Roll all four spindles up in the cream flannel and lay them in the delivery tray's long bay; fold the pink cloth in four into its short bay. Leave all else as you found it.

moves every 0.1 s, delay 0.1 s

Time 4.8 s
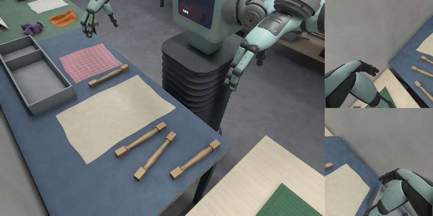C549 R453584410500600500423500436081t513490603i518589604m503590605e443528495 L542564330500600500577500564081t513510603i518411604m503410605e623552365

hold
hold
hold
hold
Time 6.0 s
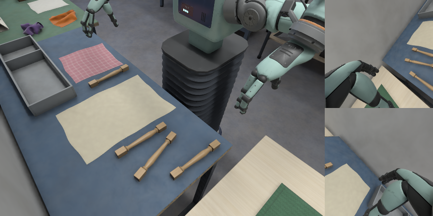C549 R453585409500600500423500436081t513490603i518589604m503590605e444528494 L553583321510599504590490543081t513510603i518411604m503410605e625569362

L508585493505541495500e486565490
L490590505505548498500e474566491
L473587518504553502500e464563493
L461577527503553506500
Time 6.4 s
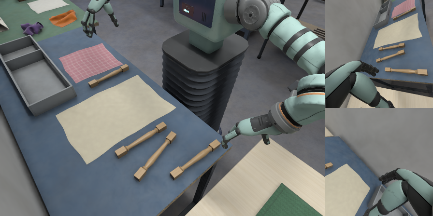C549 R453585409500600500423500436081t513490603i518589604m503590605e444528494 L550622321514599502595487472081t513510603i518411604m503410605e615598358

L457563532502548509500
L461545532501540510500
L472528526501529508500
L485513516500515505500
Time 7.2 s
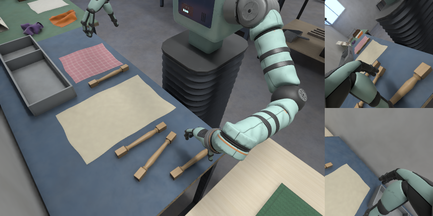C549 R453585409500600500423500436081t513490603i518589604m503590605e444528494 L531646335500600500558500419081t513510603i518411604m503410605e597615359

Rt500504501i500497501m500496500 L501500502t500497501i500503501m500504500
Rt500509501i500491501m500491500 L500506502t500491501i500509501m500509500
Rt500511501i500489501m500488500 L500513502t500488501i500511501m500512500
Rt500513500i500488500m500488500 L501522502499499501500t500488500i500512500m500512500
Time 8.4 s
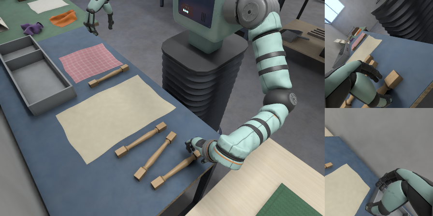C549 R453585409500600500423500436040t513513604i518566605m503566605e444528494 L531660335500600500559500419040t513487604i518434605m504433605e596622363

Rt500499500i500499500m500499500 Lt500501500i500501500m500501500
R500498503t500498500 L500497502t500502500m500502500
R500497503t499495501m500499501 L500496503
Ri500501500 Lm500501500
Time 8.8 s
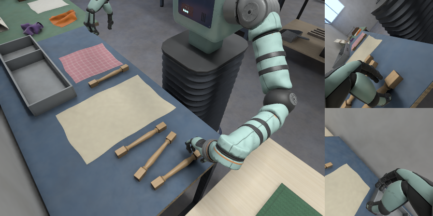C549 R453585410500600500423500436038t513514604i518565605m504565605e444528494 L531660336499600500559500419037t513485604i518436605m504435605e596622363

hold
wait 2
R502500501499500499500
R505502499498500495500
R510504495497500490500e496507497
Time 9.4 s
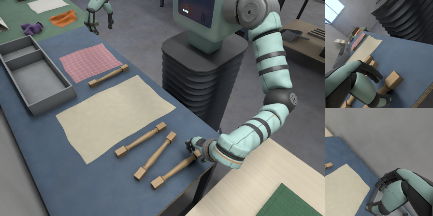C549 R454585409502600499423501436039t512514605i518565605m504565606e443529494 L531659336500600500559500419038t513486604i518436605m504435605e596622363

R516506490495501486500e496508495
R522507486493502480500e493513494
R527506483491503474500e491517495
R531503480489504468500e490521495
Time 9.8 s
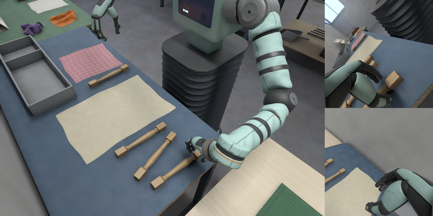C549 R463588403527596491424515437039t512514605i518565605m504565606e441534492 L531659336500600500559500419038t513486604i518436605m504435605e596622363

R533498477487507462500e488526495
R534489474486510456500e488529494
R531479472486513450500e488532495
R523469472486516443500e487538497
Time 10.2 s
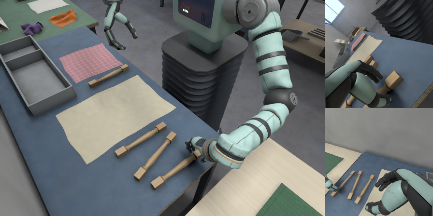C549 R479585391573560469436548440038t512514605i518565605m504565606e436546489 L531659336500600500559500419038t513486604i518436605m504435605e596622363

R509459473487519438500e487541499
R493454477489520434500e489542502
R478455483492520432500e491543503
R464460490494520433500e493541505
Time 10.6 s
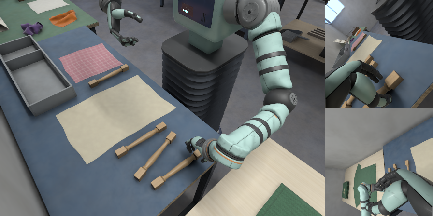C549 R481565378577474442482579442038t512514605i518565605m504565606e431562490 L531659336500600500559500419038t513486604i518436605m504435605e596622363

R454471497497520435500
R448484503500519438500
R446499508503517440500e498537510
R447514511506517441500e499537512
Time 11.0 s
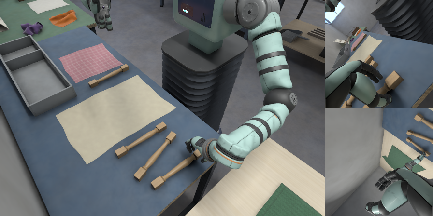C549 R458553376506430429540567437038t512514605i518565605m504565606e429577494 L531659336499600500559500419038t513486604i518436605m504435605e596622363

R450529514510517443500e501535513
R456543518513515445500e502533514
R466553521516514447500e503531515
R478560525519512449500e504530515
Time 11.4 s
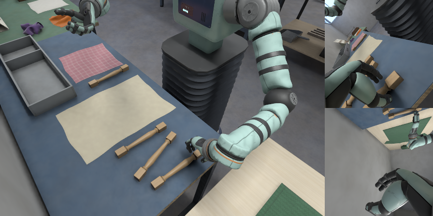C549 R434570382440469426567530432038t512514605i518565605m504565606e430591501 L531660336500600500559500419038t513486604i518436605m504435605e596622363

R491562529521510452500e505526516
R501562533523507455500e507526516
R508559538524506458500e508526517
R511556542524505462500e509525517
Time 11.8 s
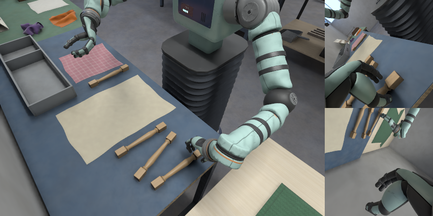C549 R431600396433541438569503428038t512514605i518565605m504565606e433603509 L531659336500600500559500419038t513486604i518436605m504435605e596622363

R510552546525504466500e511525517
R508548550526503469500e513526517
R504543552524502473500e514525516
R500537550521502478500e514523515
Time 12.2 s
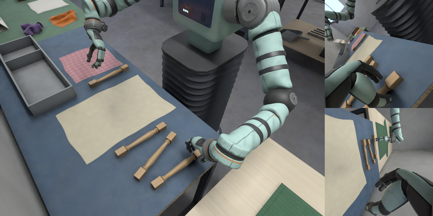C549 R436625418463586466565497424038t512514605i518565605m504565606e439615517 L531659336500600500559500419038t513486604i518436605m504435605e596622364

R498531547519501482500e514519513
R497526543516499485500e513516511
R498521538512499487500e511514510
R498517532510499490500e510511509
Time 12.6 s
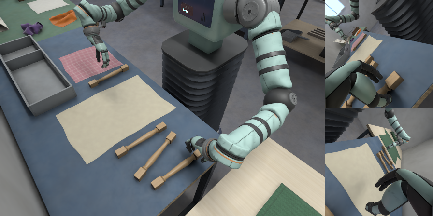C549 R436639438489599489565499424038t512514605i518565605m504565606e445623524 L531659336500600500559500419038t513486604i518436605m504435605e596622363

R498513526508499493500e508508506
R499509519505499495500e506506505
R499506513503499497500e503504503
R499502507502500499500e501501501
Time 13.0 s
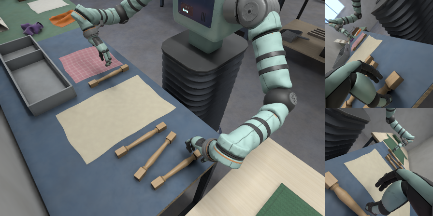C549 R436645449499600499566499425038t512514605i518565605m504565606e448626526 L531659336500600500559500419038t513486604i518436605m504435605e596622363

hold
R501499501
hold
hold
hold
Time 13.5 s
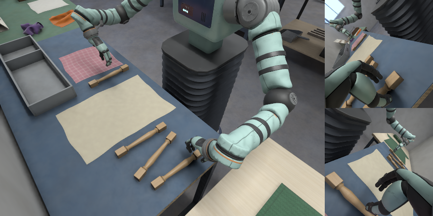C549 R436645450500600500566500424038t512514605i518565605m504565606e448626527 L531659336500600500559500419038t513486604i518436605m504435605e596622363

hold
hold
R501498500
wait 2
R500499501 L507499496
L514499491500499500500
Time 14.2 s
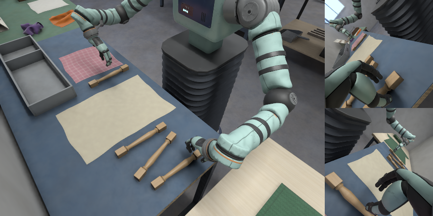C549 R436645449500600500566500425038t512514605i518565605m504565606e448626526 L532660335500600500559500419038t513486604i518436605m504435605e596622363

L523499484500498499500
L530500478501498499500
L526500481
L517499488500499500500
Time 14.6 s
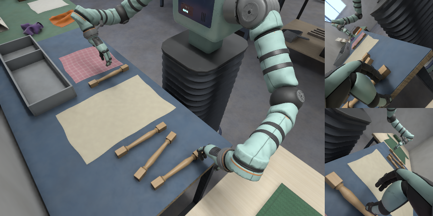C549 R436645449500600500566500424038t512514605i518565605m504565606e448626526 L543660327500600501561501421038t513486604i518436605m504435605e600618362

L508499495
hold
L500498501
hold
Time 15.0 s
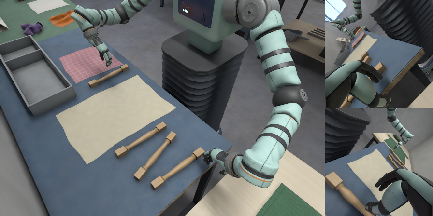C549 R436645449500600500566500424038t512514605i518565605m504565606e448626526 L545660325500600501562500421038t513486604i518436605m504435605e601618362

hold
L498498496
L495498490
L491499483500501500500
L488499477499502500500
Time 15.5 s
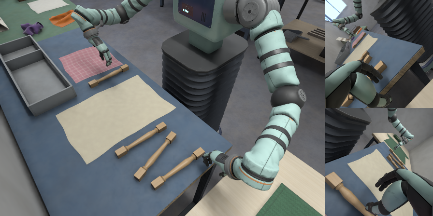C549 R436645449500600500566500424038t512514605i518565605m504565606e448626526 L543660322500600501562501421038t513486604i518436605m504435605e595616359

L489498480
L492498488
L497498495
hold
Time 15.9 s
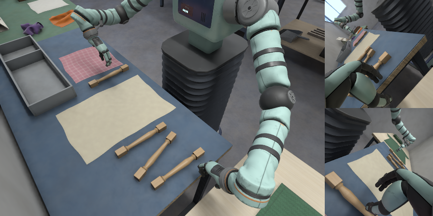C549 R435646449500600500566500425038t512514605i518565605m504565606e448626526 L539660314500600501560500420038t513486604i518436605m504435605e586613356

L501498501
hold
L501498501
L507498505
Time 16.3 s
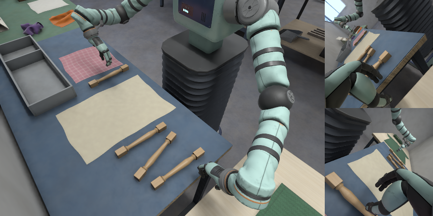C549 R436645449500600500566500424038t512514605i518565605m504565606e448626526 L539660314500600500560500420038t513486604i518436605m504435605e586613356

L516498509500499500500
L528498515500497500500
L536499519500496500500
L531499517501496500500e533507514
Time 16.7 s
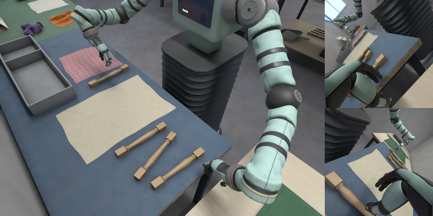C549 R435645449500600500566500425038t512514605i518565605m504565606e448626526 L548660318500600500563499422038t513486604i518436605m504435605e601615360

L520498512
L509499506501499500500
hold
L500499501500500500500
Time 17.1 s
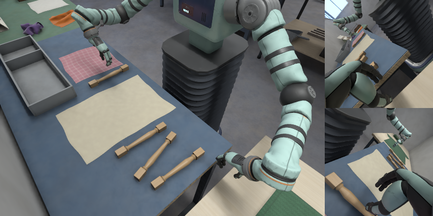C549 R436645449500600500566500424038t512514605i518565605m504565606e448626526 L556660322500600500565500424038t513486604i518436605m504435605e607617363

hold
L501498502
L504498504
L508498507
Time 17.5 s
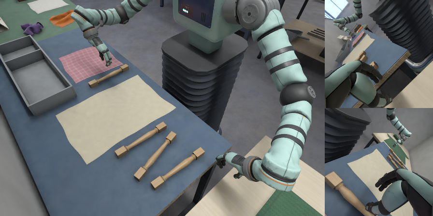C549 R436645449500600500566500424038t512514605i518565605m504565606e448626526 L556660322500600500565500424038t513486604i518436605m504435605e608617363

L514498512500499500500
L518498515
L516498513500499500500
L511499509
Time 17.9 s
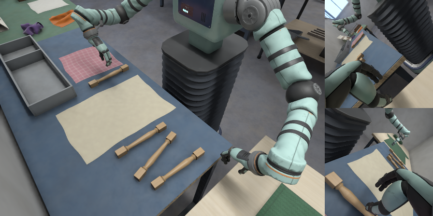C549 R436645449500600500566500424038t512514605i518565605m504565606e448626526 L562660327500600500566500425038t513486604i518436605m504435605e616617368

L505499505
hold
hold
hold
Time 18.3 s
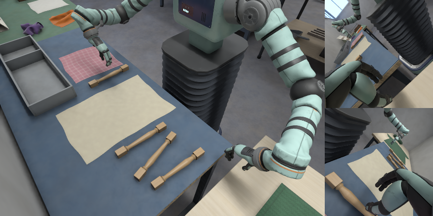C549 R436645449500600500566500424038t512514605i518565605m504565606e448626526 L564660329500600500566500425038t513486604i518436605m504435605e617617369

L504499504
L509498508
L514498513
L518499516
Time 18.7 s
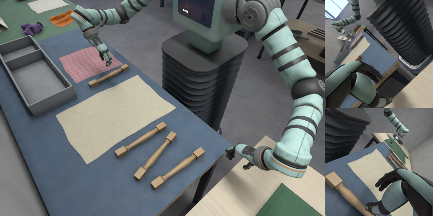C549 R436645449500600500566500425038t512514605i518565605m504565606e448626526 L566660331500600500566500425038t513486604i518436605m504435605e621616371

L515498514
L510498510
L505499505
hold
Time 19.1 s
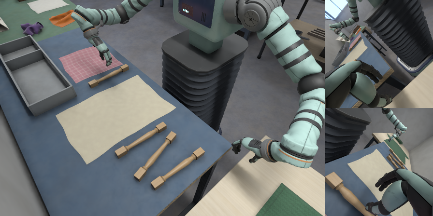C549 R436645450500600500566500424038t512514605i518565605m504565606e448626526 L572660336500600500566500425038t513486604i518436605m504435605e626616375

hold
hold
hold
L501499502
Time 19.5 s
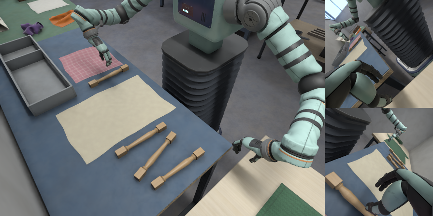C549 R436645449500600500566500425038t512514605i518565605m504565606e448626526 L572660336500600500566500425038t513486604i518436605m504435605e626616375

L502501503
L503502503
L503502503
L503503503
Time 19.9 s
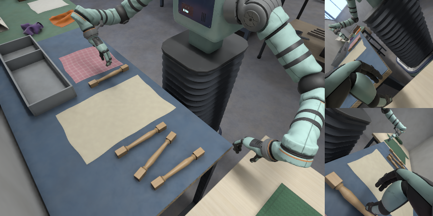C549 R436645449500600500566500424038t512514605i518565605m504565606e448626526 L573662336500600500566500425038t513486604i518436605m504435605e627616376

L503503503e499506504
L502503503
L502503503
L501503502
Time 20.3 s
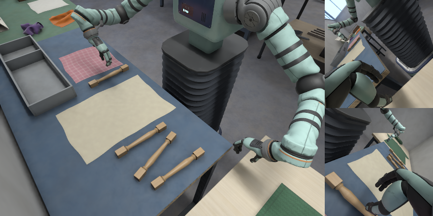C549 R436645449500600500566500424038t512514605i518565605m504565606e448626526 L574664337500600500566500425038t513486604i518436605m504435605e627618378

L500503501
L500504501
L500504501
L501503501
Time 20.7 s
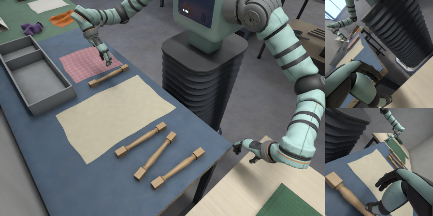C549 R436645449500600500566500424038t512514605i518565605m504565606e448626526 L574666337500600500566500425038t513486604i518436605m504435605e626620378

L501504501
L500504501
L500504501
L500504501
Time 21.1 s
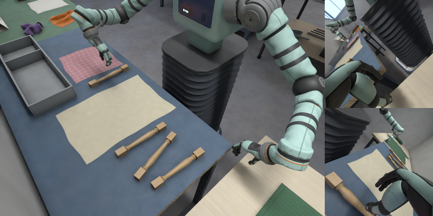C549 R436645449500600500566500424038t512514605i518565605m504565606e448626526 L574669337500600501566500425038t513486604i518436605m504435605e625621378

L500503501
L501502501
L501502501
hold
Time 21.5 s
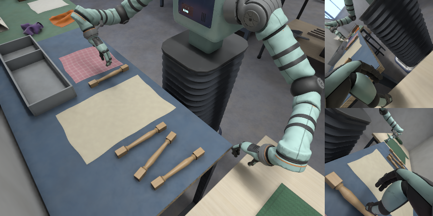C549 R436645449500600500566500424038t512514605i518565605m504565606e448626526 L574671337500600500566500425038t513486604i518436605m504435605e625622379

hold
hold
L499491501
L498481500
L495468498
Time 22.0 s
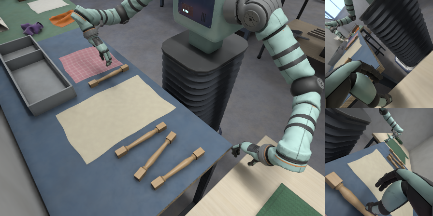C549 R436645449500600500566500424038t512514605i518565605m504565606e448626526 L574668337500600500566500425038t513486604i518436605m504435605e626620378

L489460497
L474468496500501500500e488487481
L459481494500502500500e473498478
L451491493500503500500e464503477
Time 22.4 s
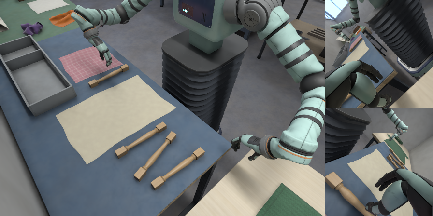C549 R436645450500600500566500424038t512514605i518565605m504565606e448626526 L565655335501600500565500424038t513486604i518436605m504435605e621614370

L449497493500503501500e459506479
L449498493500503501500e456506482
L449499494500503501500
L449499494499503501500
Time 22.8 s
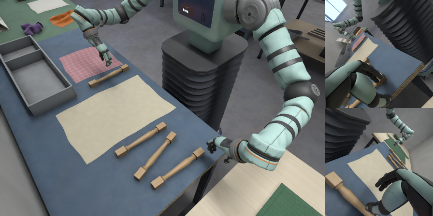C549 R436645449500600500566500425038t512514605i518565605m504565606e448626526 L542654331501600501562500421038t513486604i518436605m504435605e602616361

L450500494499503500500
L455506495
L462512496499501501500
L474513497
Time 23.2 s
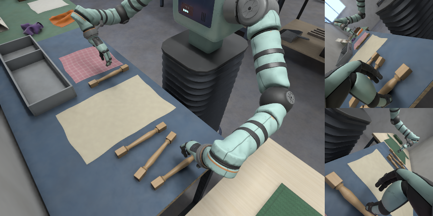C549 R435645449500600500566500424038t512514605i518565605m504565606e448626526 L522656328501600501559500419038t513486604i518436605m504435605e582616358

L485511499
L494506500
L499502501
hold
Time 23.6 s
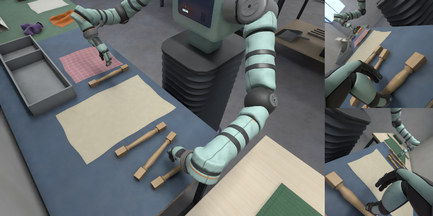C549 R436645450500600500566500424038t512514605i518565605m504565606e448626526 L515660327500600500559500419038t513486604i518436605m504435605e577617358

hold
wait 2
L501498500
L502499500
hold
